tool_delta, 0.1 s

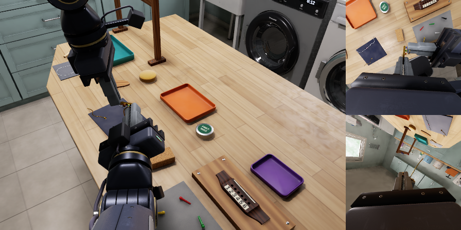R -84 366 427, -8 0 100, -86 51 -7, 4. L -122 344 444, 17 98 2, 8 0 -100, 4. Camera 584, -1 66 75, 100 1 0

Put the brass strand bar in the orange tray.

R500500499500499518511 L499501500500500500496
